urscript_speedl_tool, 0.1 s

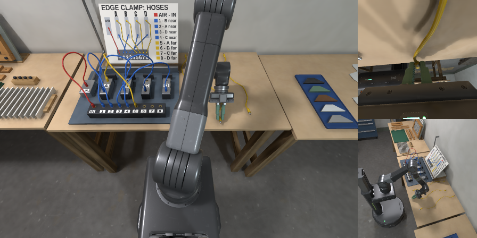R 201 663 472, 0 71 -70, 100 0 0, 12. Base. Head 0 55. Camera 1514, 0 82 57, 100 0 0

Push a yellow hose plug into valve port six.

speedl(in_tool([-0.144, 0.007, -0.163, 0.00, 0.23, -0.19]), a=5)
rq_move(254)
set_base([0.000, 0.000, 0.00])
set_head([0.00, 0.00])
